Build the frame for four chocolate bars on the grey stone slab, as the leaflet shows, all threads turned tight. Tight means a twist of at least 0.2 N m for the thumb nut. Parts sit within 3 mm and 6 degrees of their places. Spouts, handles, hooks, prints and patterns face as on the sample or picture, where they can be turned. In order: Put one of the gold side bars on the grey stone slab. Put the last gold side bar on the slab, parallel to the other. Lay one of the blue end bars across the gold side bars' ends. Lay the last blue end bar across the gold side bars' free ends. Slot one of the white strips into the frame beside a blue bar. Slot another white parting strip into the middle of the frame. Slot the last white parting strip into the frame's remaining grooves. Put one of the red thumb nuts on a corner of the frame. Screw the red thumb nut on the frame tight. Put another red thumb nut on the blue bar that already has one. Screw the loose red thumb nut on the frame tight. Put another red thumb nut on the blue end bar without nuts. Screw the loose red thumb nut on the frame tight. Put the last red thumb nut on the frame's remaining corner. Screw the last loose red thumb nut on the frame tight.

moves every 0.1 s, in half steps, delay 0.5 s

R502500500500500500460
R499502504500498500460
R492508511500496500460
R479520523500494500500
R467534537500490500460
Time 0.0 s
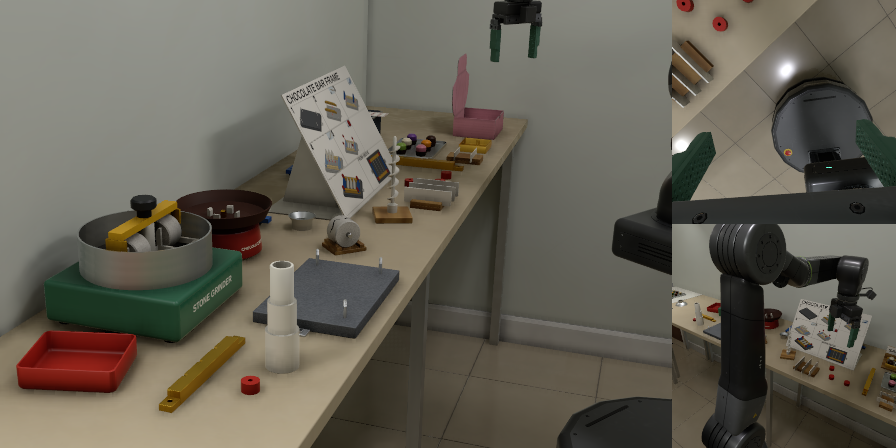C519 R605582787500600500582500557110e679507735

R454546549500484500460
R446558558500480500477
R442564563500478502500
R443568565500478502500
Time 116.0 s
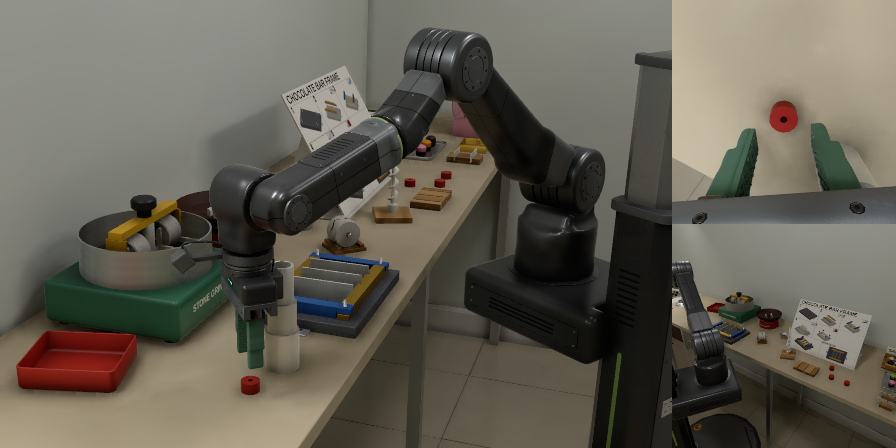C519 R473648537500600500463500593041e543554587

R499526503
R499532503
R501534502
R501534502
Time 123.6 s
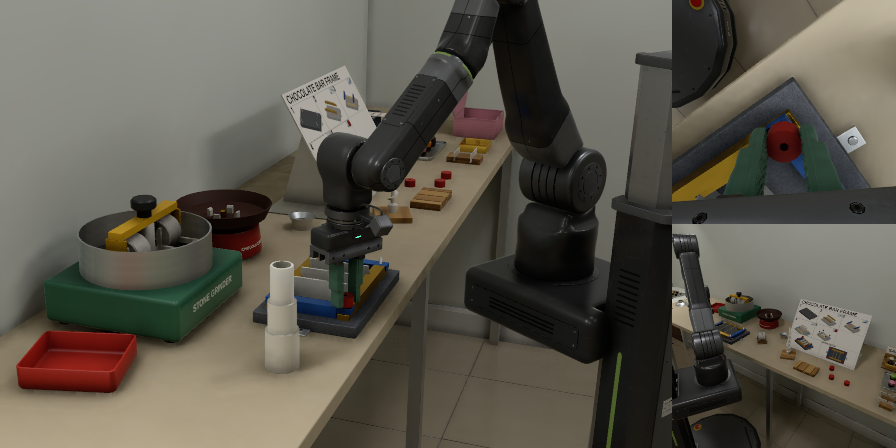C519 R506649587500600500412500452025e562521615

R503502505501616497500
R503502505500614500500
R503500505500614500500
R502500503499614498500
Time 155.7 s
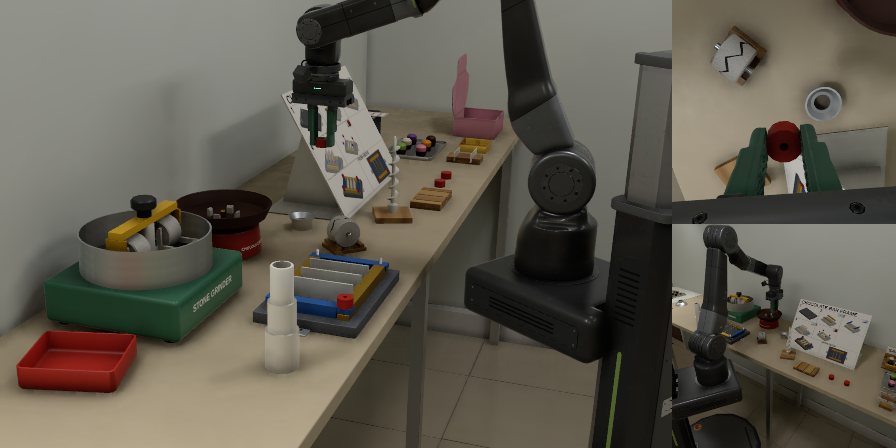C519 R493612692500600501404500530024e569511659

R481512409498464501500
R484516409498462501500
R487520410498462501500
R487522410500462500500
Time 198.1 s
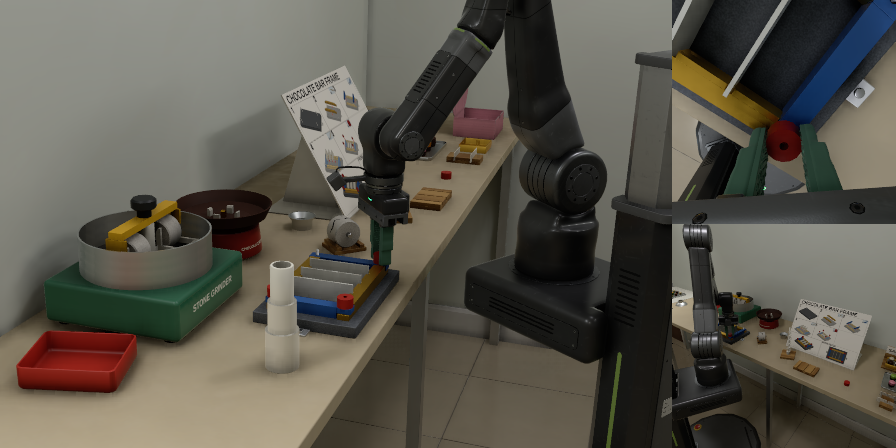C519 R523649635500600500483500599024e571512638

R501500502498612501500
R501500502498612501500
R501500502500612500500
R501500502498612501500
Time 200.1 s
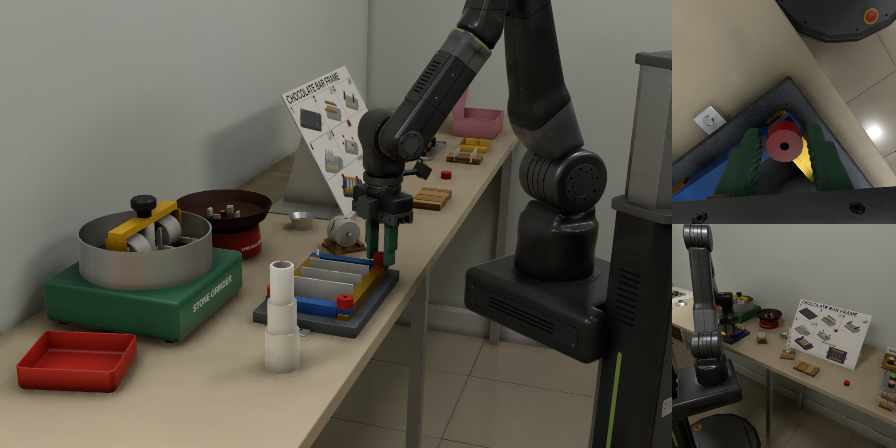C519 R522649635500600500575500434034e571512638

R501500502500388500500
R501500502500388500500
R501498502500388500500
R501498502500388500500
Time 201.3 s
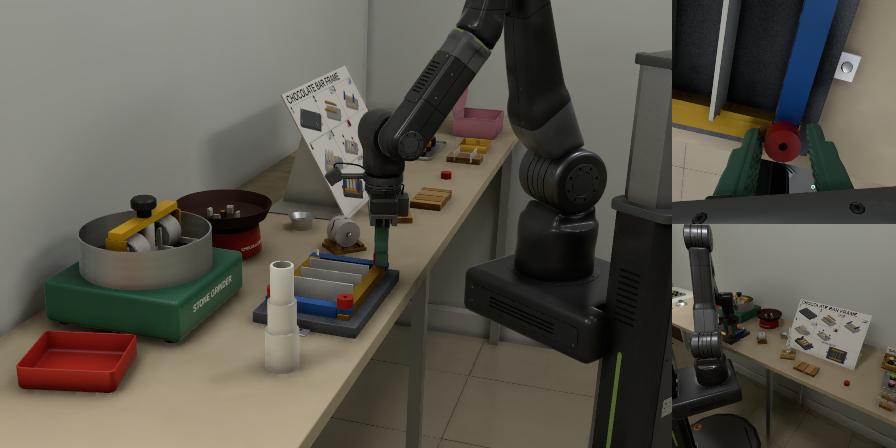C519 R522649635500600500479500598034e571512638

R501500502500388500500
R501500502500388500500
R501498502500388500500
R501498502500390500500
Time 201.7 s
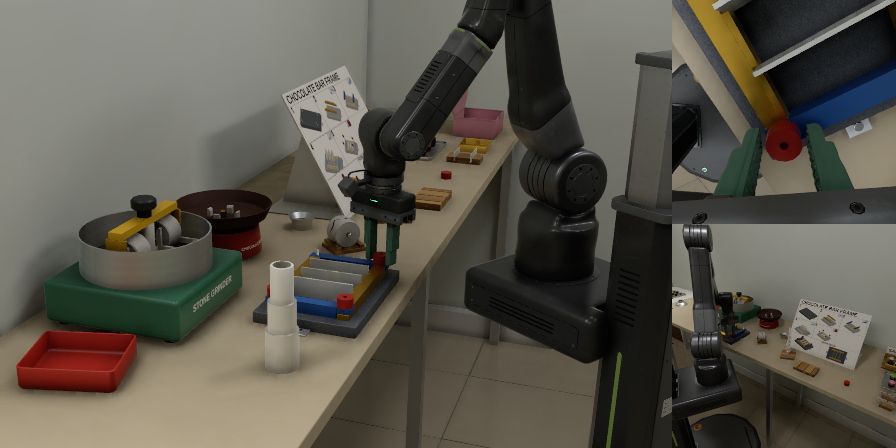C519 R522649635500600500413500549034e571512638

R501500502500390500500
R501500502500388500500
R503498501498388501500
R503498501498388501500
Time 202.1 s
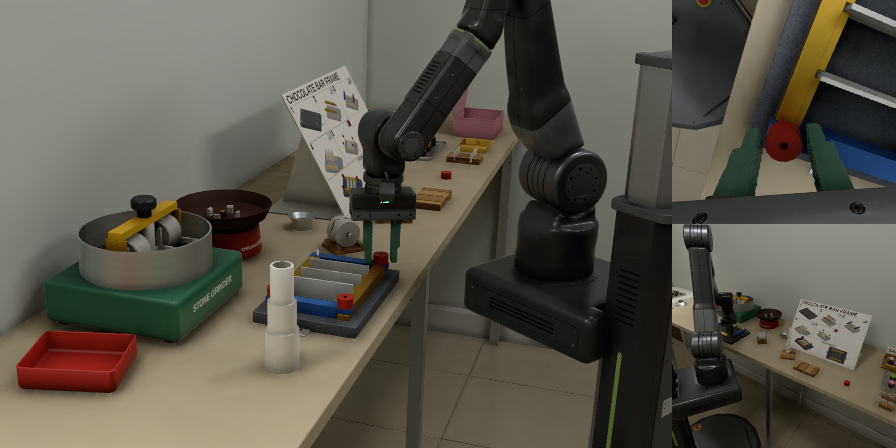C519 R522649635500600500405500468034e571512638

R501500502500396500500
R500500500500434500500
hold
hold
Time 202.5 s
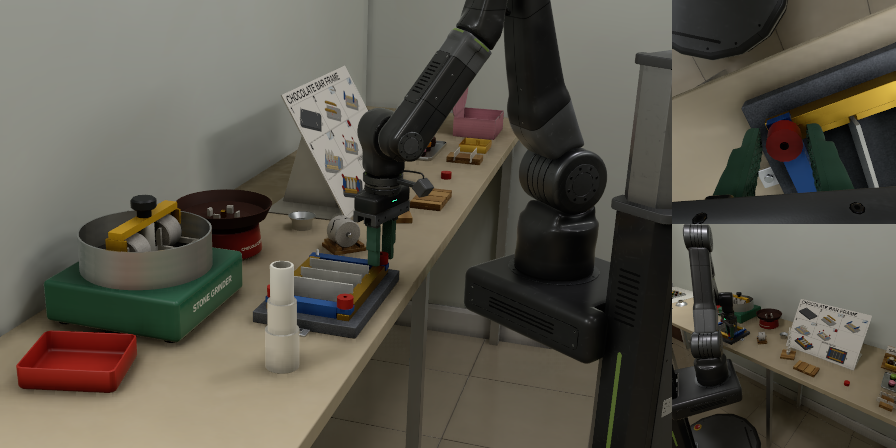C519 R522649635500600500460500408034e571512638

R501500502500500500466
hold
hold
R501498502
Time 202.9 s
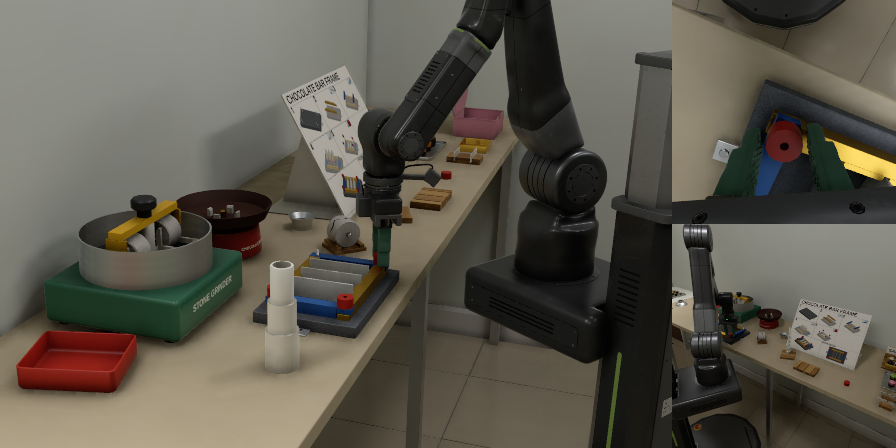C519 R522649635500600500519500402034e571512638

hold
hold
R501498502500546500500
R501498502500594500500
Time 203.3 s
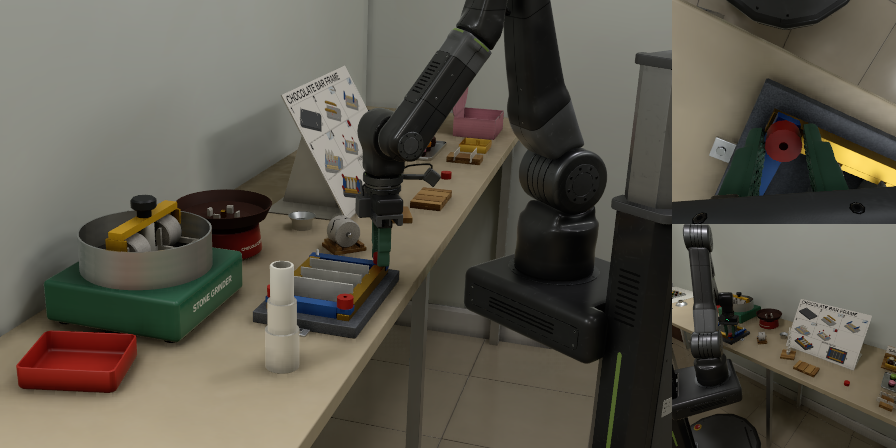C519 R522649635500600500520500402026e571512638

R501498502500610500500
R501498502500612500500
R501498502500612500500
R501498502500612500500
R501498502500612500500
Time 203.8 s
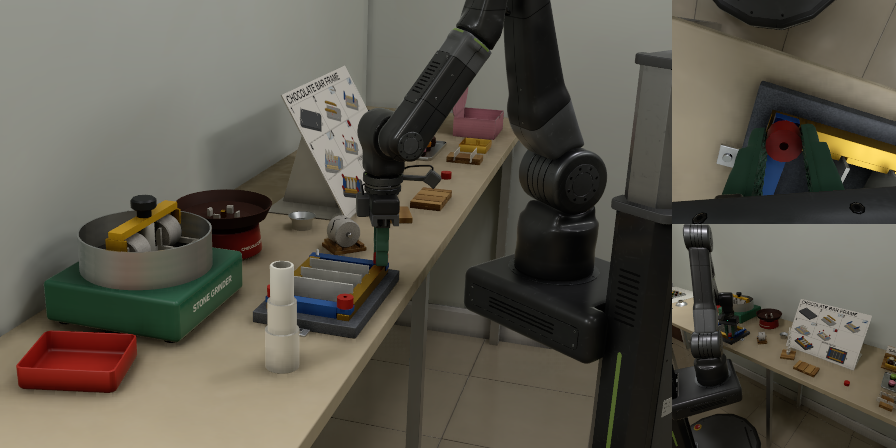C519 R522649635500600500486500401026e571512638

R501498502500612500500
R501498502500612500500
R501498502500612500500
R501498502500612500500
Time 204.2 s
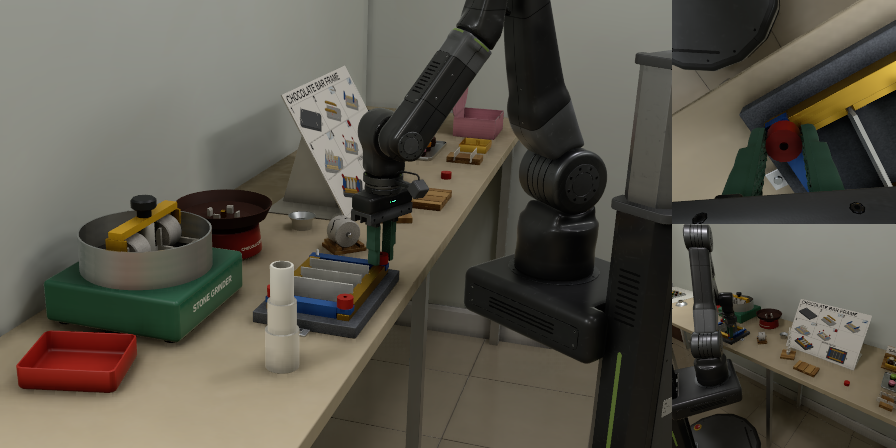C519 R522649635500600500417500444026e571512638

R501498502500612500500
R501498502500612500500
R501498502500612500500
R501498502500612500500
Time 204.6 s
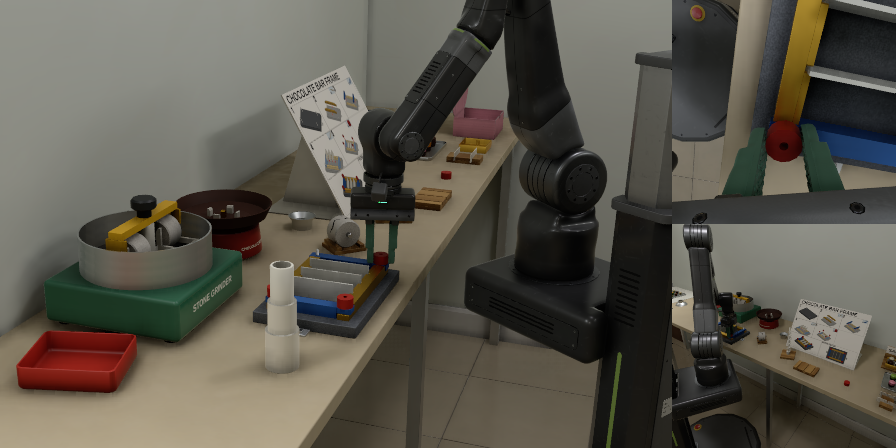C519 R522649635500600500403500524026e571512638

R501498502500612500500
R501498502500612500500
R501498502500612500500
R501498502500612500500
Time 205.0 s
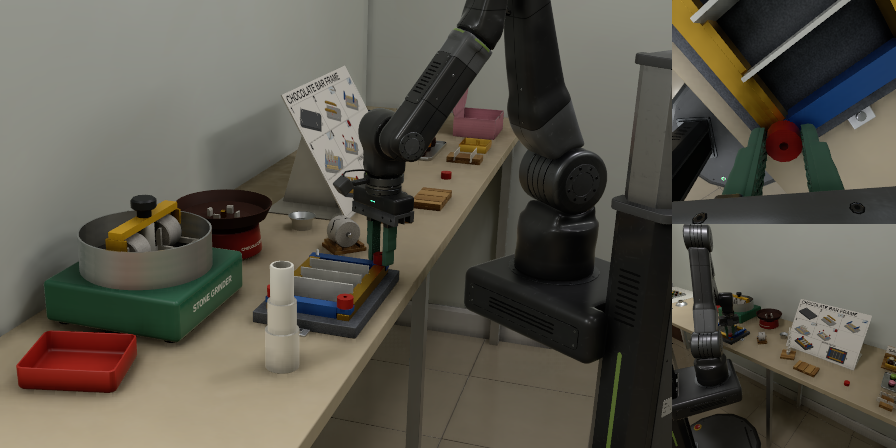C519 R523649635500600500453500588026e571512638

R501496502500612500500
R501496502500612500500
R501496502500610500500
R501496502500612500500
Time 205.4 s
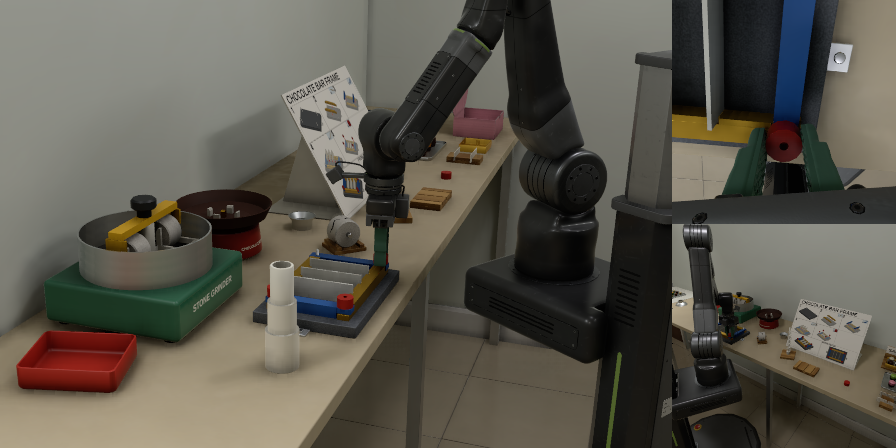C519 R523650635500600500534500594026e571512638

R501496502500612500500
R501496502500612500500
R501496502500612500500
R501496502500612500500
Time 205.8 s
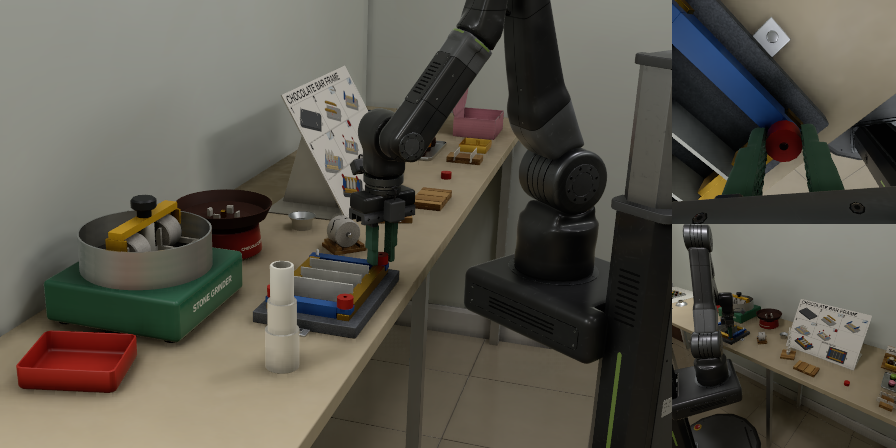C519 R523650635500600500593500538026e571512638

R501496502500604500510
R501496502500566500508
hold
hold
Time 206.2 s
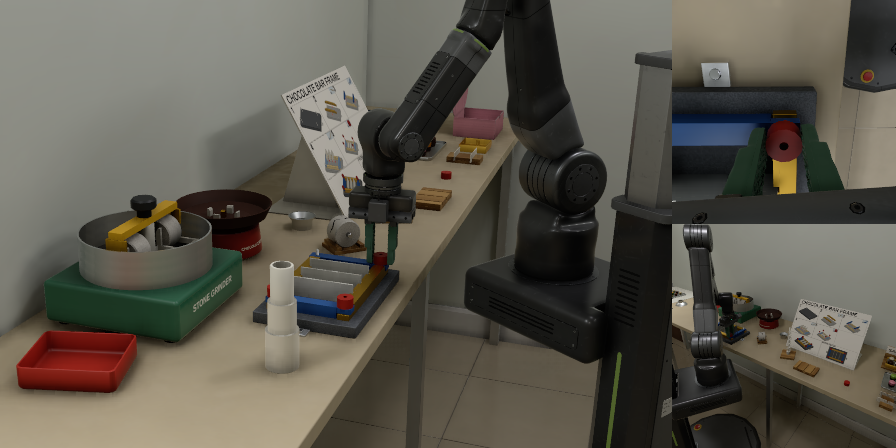C519 R522650635500600500590500456026e570512638

hold
hold
R501500502500492500500
R501500502500454500500
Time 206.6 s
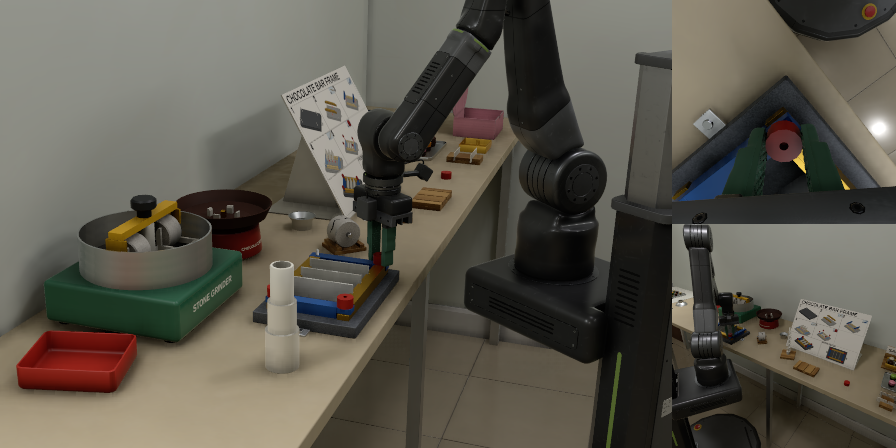C519 R522650635500600500558500418026e570512638

R503500501500412500500
R503500501498392501500
R501500502498390501500
R501498502500388500500
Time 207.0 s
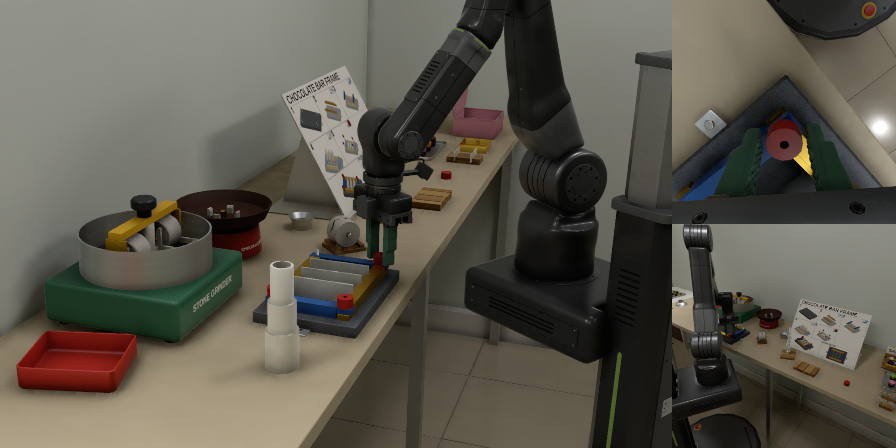C519 R522649635500600500560500420034e571512638

R501498502500388500500
R501498502500388500500
R501500502500388500500
R501500502500388500500
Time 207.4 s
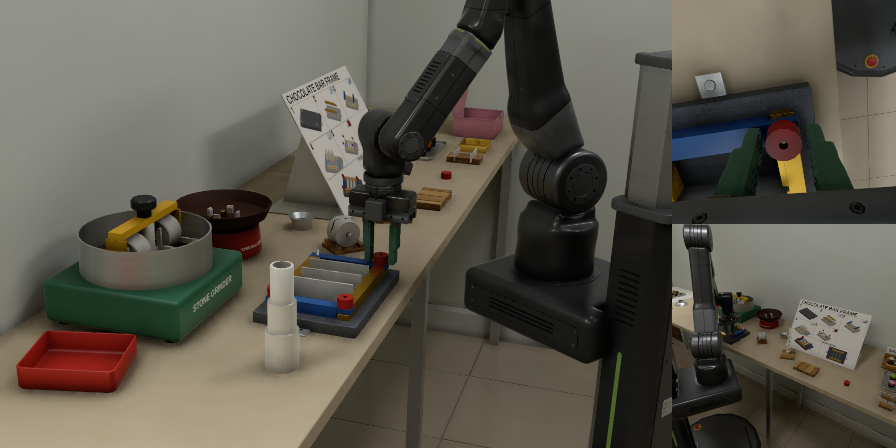C519 R522649635500600500598500480034e571512638

R501500502500388500500
R501498502500388500500
R503498501500388500500
R503498501500388500500
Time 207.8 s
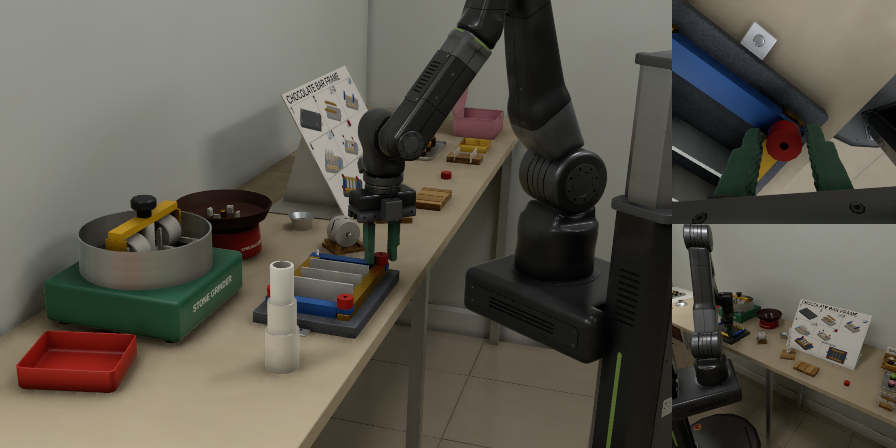C519 R522649635500600500580500560034e571512638

R501500502500390500500
R501500502500390500500
R501500502500388500500
R501498502500388500500
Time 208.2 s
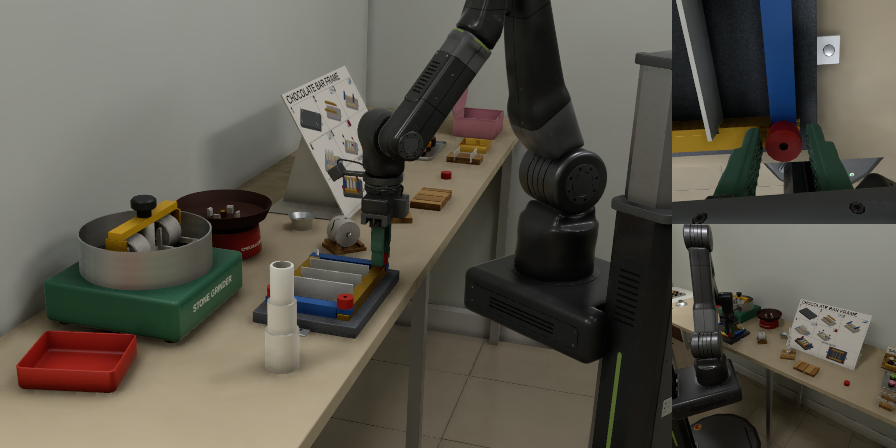C519 R522649635500600500509500600034e571512638

R501498502498388501500
R501500502498388501500
R501500502500388500500
R501500502500388500500
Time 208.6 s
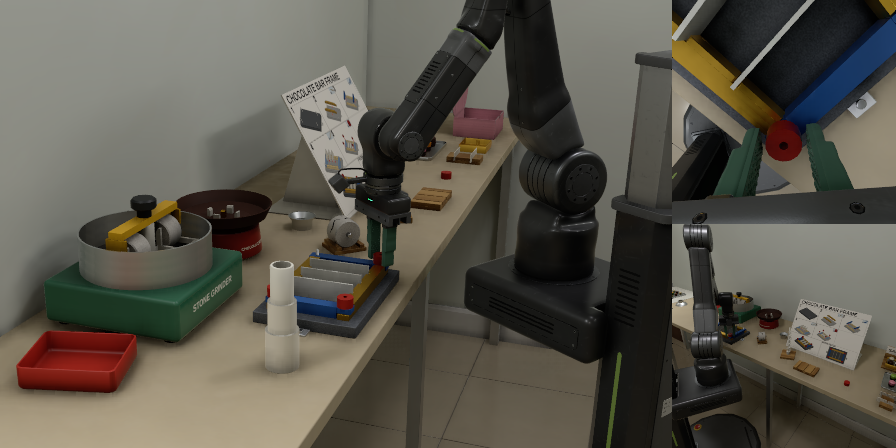C519 R522649635500600500432500574034e571512638

R501498502500388500500
R501498502501388502500
R503498501501388502500
R503500501500388500500
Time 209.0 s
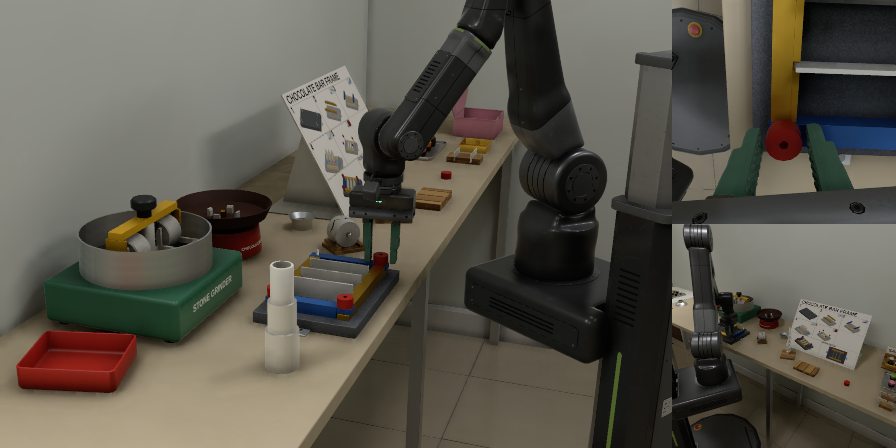C519 R522649635500600500400500499034e571512638

R501500502500388500500
R501500502500390500500
R501498502500396500500
R501498502498434501500
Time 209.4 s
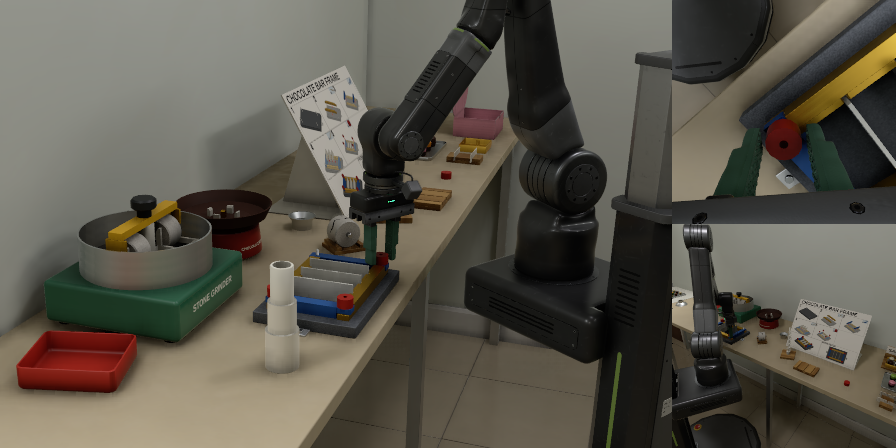C519 R523649635500600501434500425034e571512638

hold
R501500502500498500500
R500500500500500500466
hold
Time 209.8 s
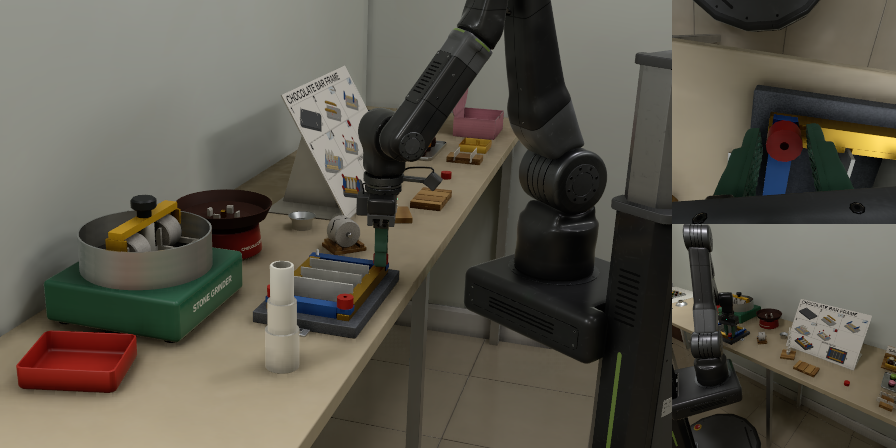C519 R523649635500600501509501400034e571512638

hold
hold
hold
hold
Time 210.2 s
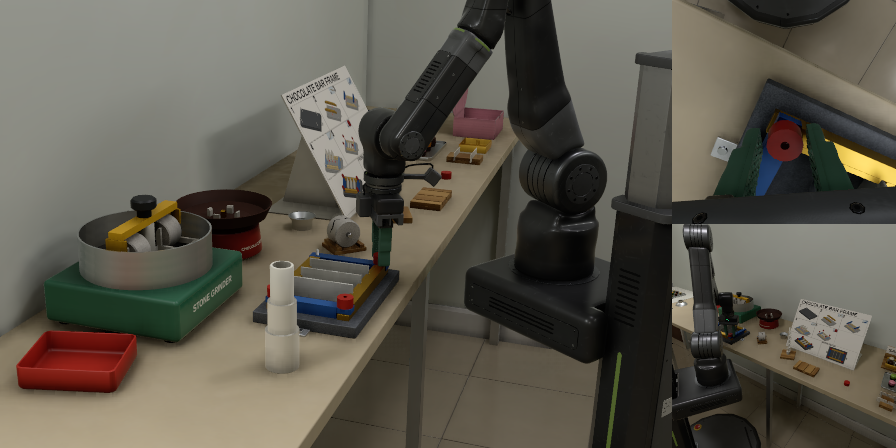C519 R522649635500600500520500402034e571512638

hold
hold
R501500502500546500500
R501500502500594500500
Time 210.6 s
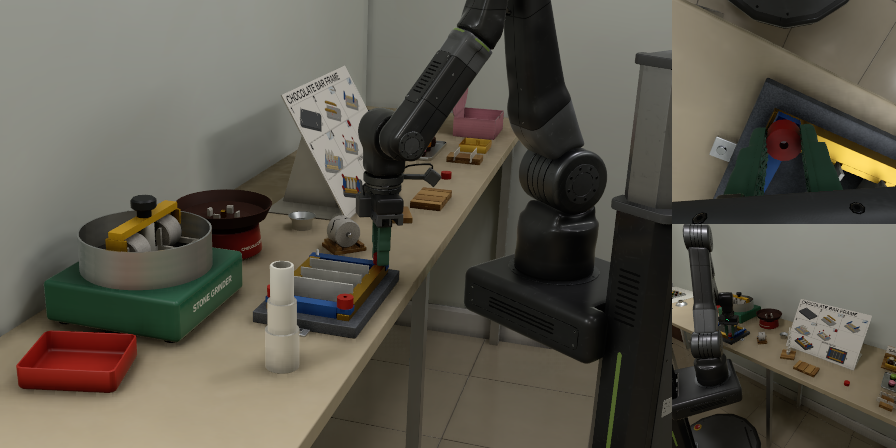C519 R522649635500600500520500402024e571512638

R501498502500610500500
R503498501499612498500
R503498501499612498500
R503498501500612500500
R503498501500612500500
R501498502499612498500
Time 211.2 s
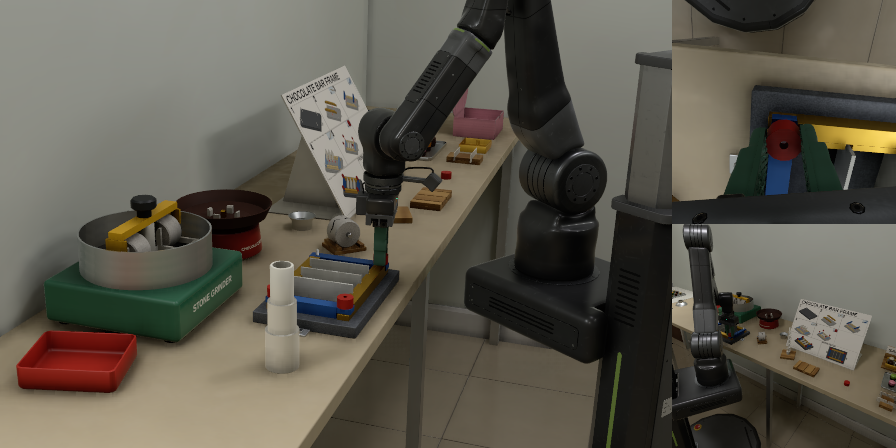C519 R522649635500600500466500406024e571512638

R501498502500612500500
R501498502500612500500
R501498502500612500500
R501498502500612500500
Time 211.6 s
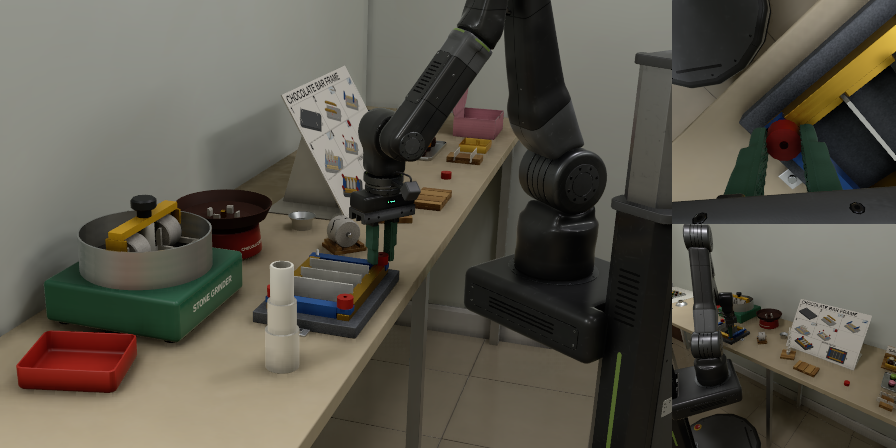C519 R522649635500600500407500462024e571512638

R501498502500612500500
R501498502500612500500
R501498502500612500500
R501498502500612500500
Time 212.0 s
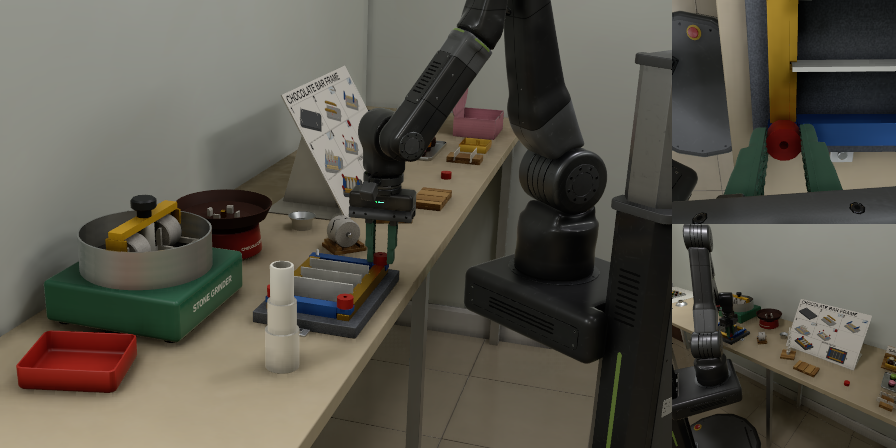C519 R523649635500600500410500544024e571512638

R501498502500612500500
R501498502500612500500
R501498502500612500500
R501498502500612500500
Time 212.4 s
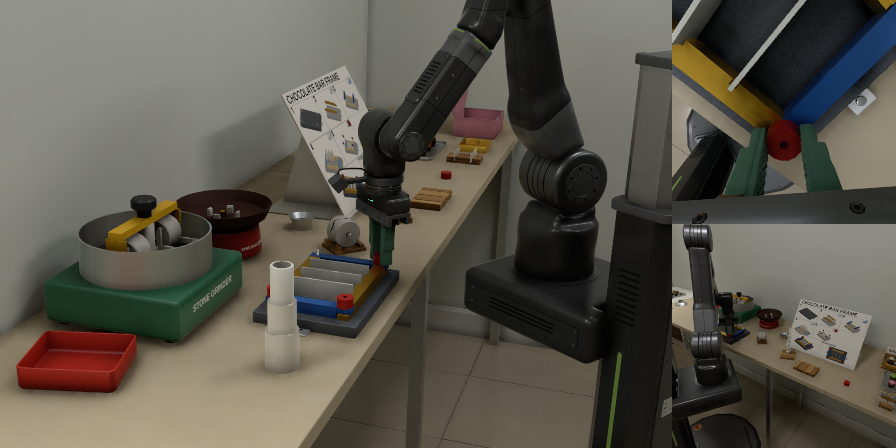C519 R523649635500600500472500596024e571512638

R501498502500612500500
R501498502500612500500
R501498502500612500500
R501498502500612500500
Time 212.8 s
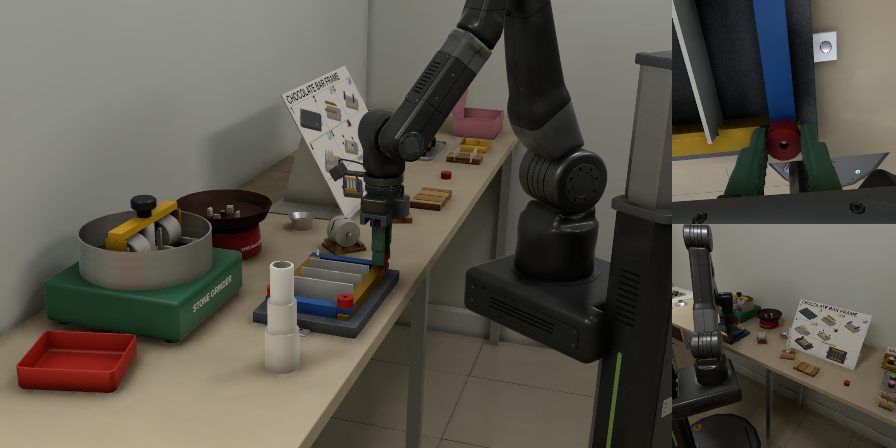C519 R523649635500600500553500585024e571512638

R501498502500612500500
R501498502500612500500
R502498503500612500500
R502498503500604500510
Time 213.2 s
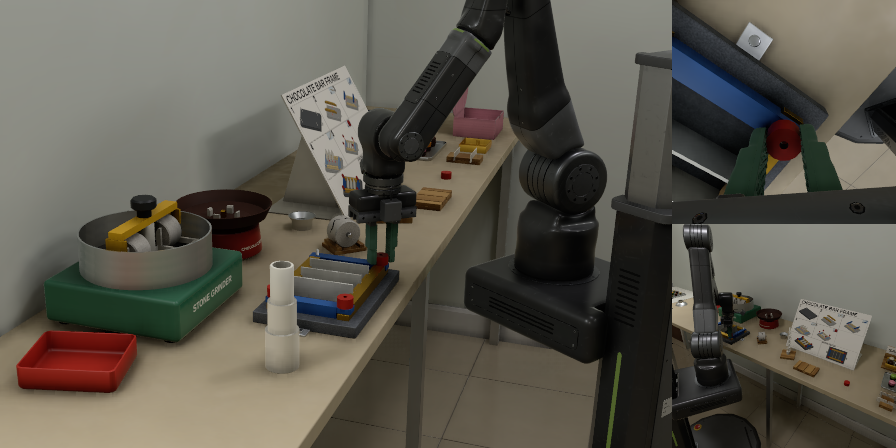C519 R523649635500600500599500517024e571512638

R502498503500564500500
R501498502500524500500
hold
R501498502500492500500
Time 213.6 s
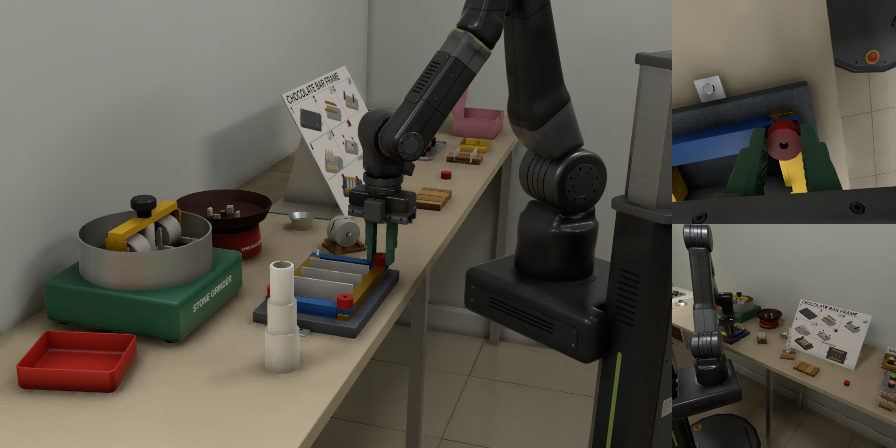C519 R522649635500600500579500438024e571512638

R501498502500452500500
R501500502500410500500
R503500501500392500500
R503500501500390500500
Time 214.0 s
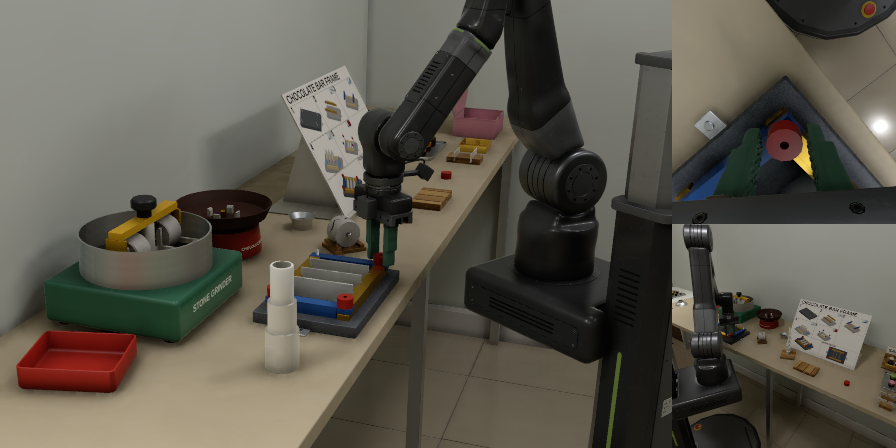C519 R522649635500600500557500418034e571512638

R501498502500388500500
R501498502500388500500
R501498502498388501500
R501500502500388500500
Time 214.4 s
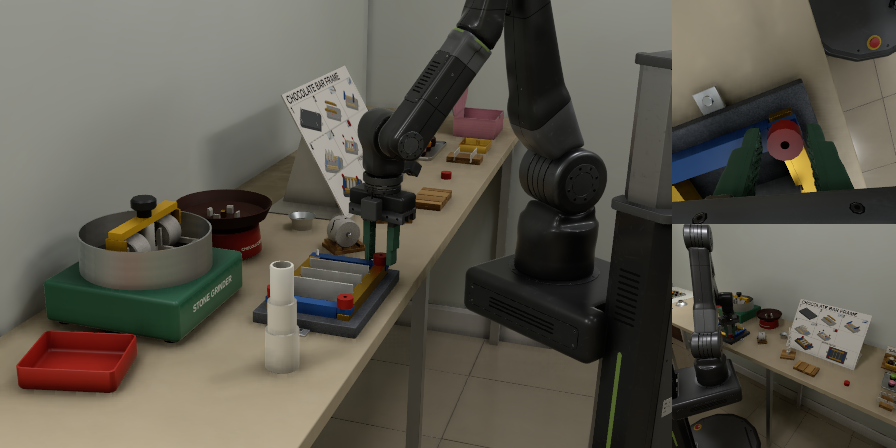C519 R522649635500600500592500460034e571512638

R501500502500388500500
R500500500500388500500
R501498502500388500500
R503498501500396500500
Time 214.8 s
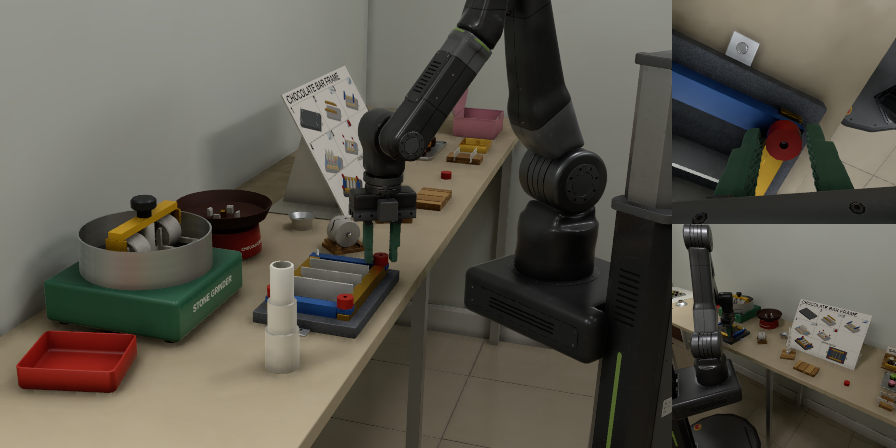C519 R522649635500600500591500542034e571512638

R503500501500436500500
R501500502500476500500
hold
R501498502500500500466
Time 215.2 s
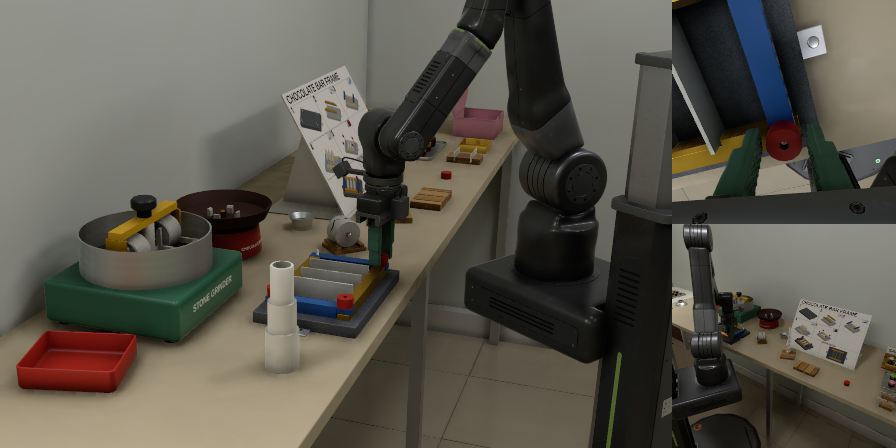C519 R522649635500600500530500595034e571512638

hold
hold
hold
R501500502
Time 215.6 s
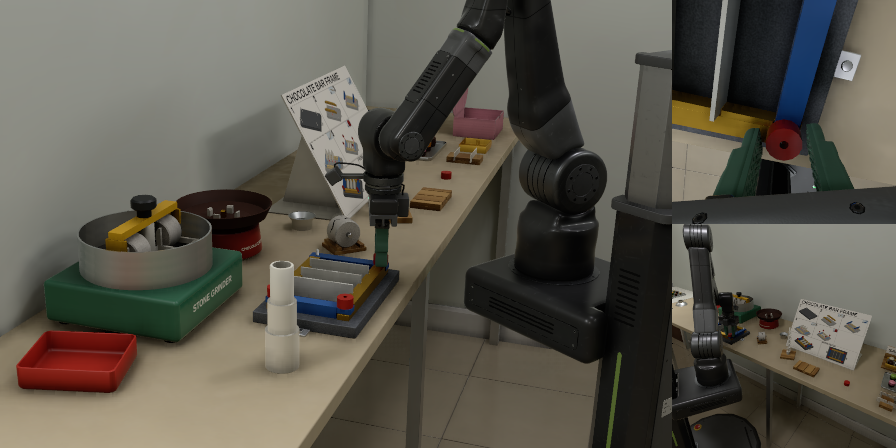C519 R522649635500600500501500600034e571512638

hold
R501500502500508500500
R501500502500548500500
R501500502500590500500
R501500502500608500500
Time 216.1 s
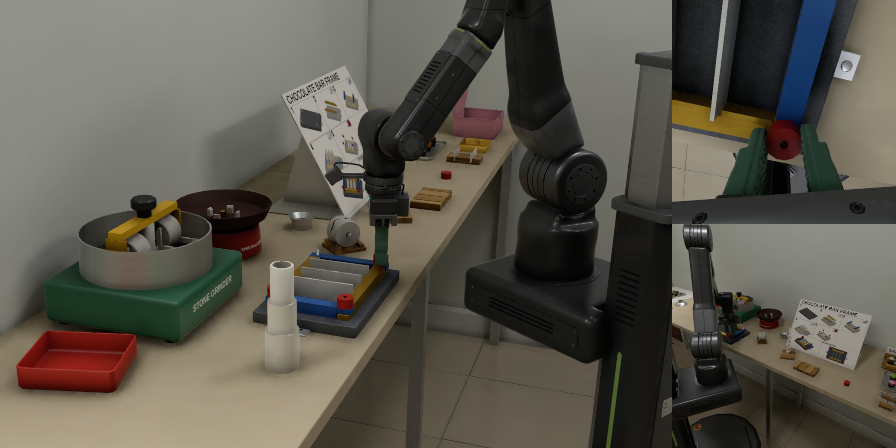C519 R522649635500600500501500600025e571512638

R501500502500610500500
R501500502500612500500
R501500502500612500500
R501500502500612500500
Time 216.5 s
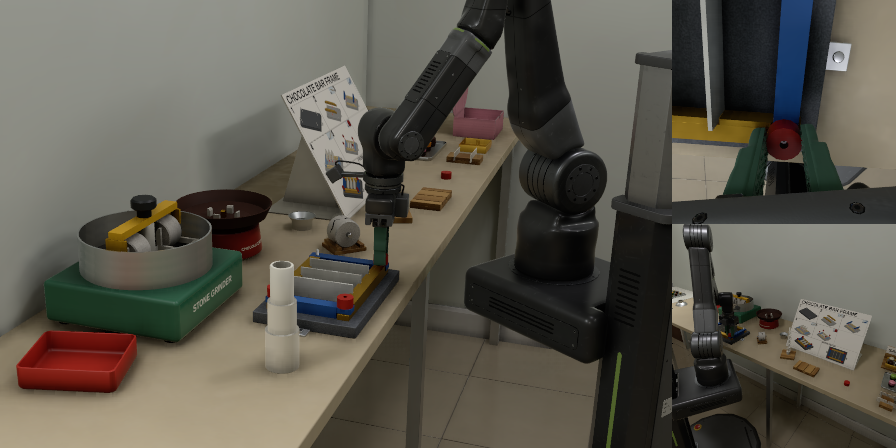C519 R522649635500600500535500594025e571512638

R501500502500612500500
R501500502500612500500
R501500502500606500500
R501500502500568500500
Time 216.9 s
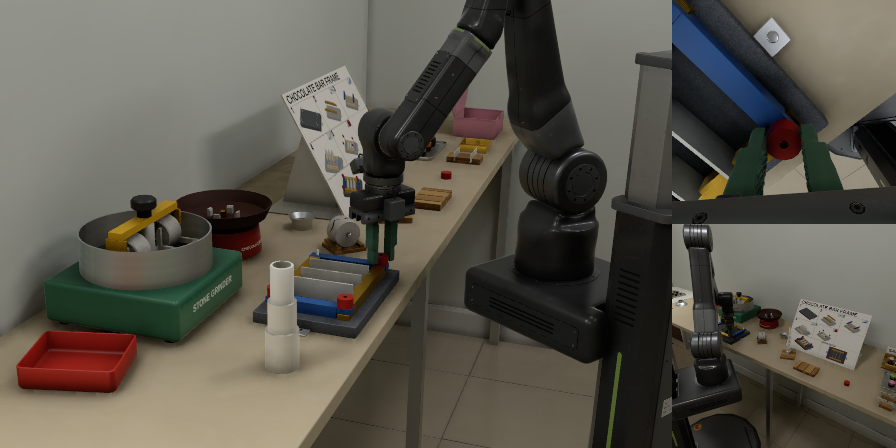C519 R522649635500600500593500537025e571512638

R501498502500528500500
hold
hold
R500498500500546500500
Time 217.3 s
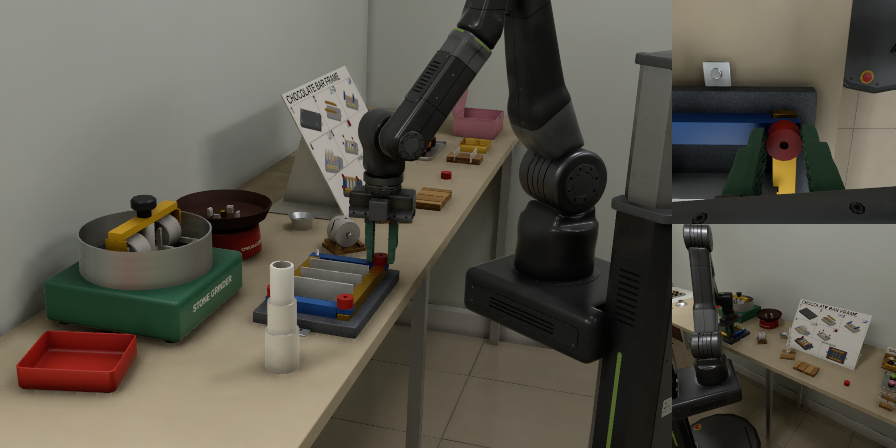C519 R523649635500600500591500459027e571512638

R500498500500584500500
R501500502500564500500
hold
R501500502500506500500
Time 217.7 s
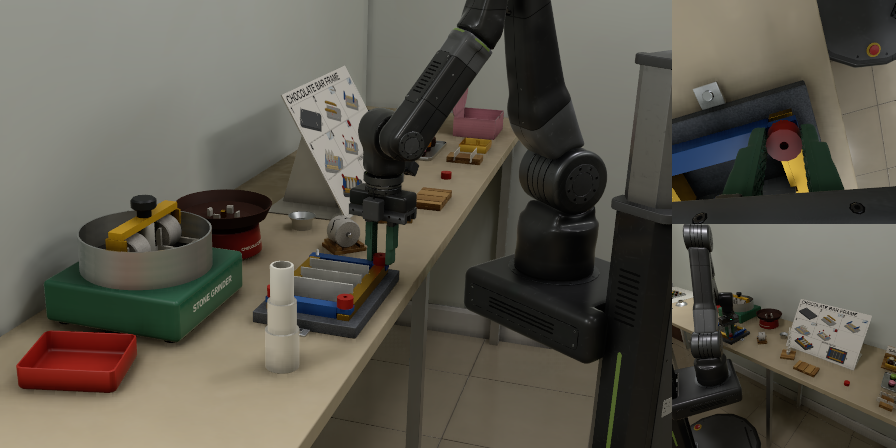C519 R523649635500600500586500449026e571512638

hold
R501500502500502500513
hold
hold
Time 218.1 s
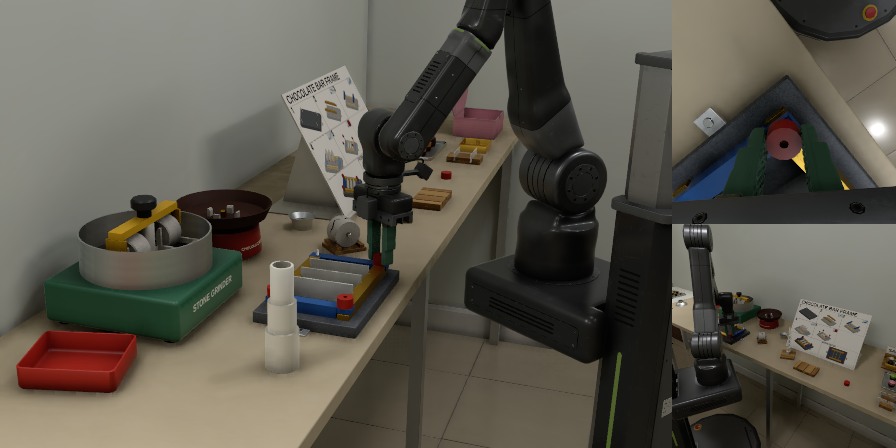C519 R522649635500600500559500419026e571512638

hold
R501496502
R501488502
R502476503
R506454505
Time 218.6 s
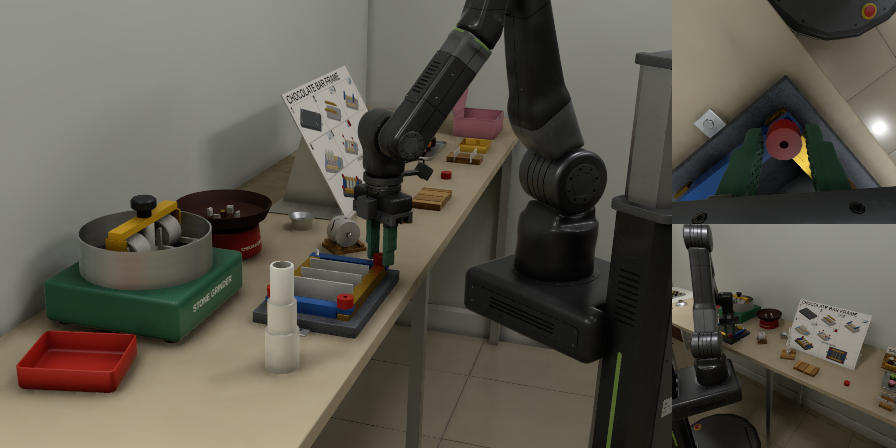C519 R522649635500600500558500419038e571512638

R512438514500500500503
R527442540500496500500
R543456567500492500500
R556474586500490500500
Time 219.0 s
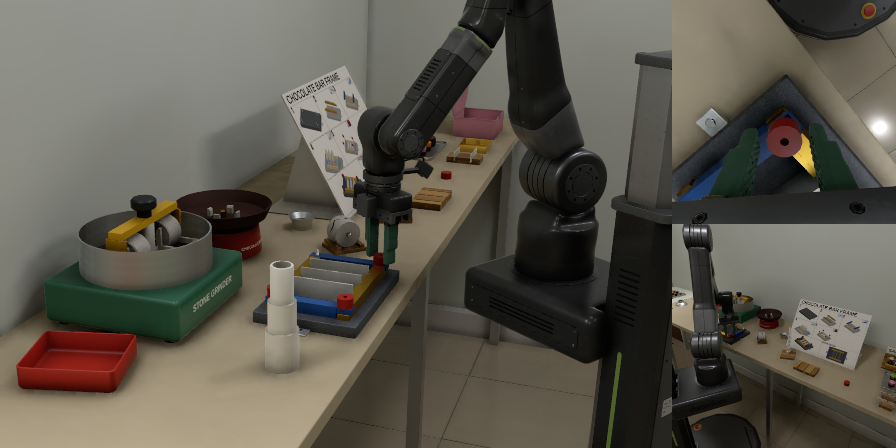C519 R522647635500600500558500419038e573511639

R559484590500490500500
R560490592500490500500
R560492592500490500500
R558492593502488499500
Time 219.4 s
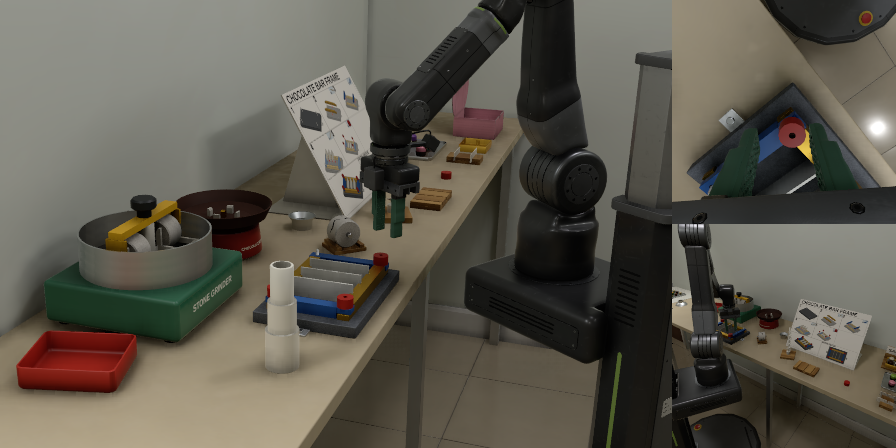C519 R528635643500600500560500420038e589506647

R555494595502488499500
R550496599503490501500
R547498601503490501500
R544500601502488499500
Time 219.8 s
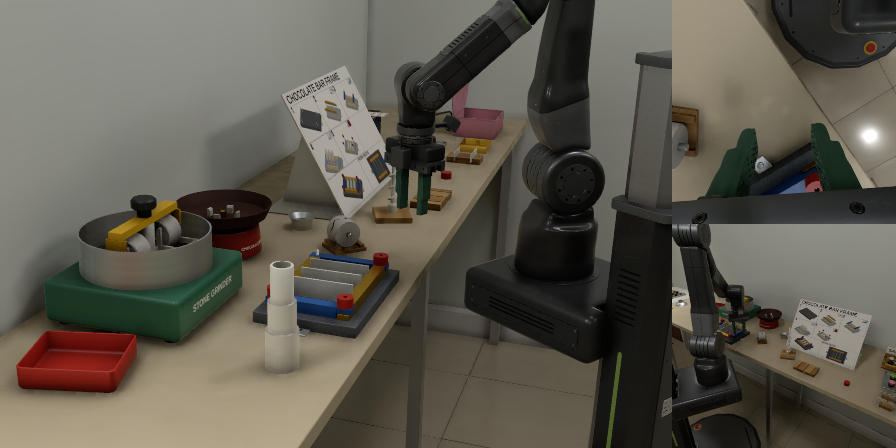C519 R541632663500600499566500425041e602505652

R541502603502488499500
R536504606502490499500
R534504607503490498500
R531506607503490498500
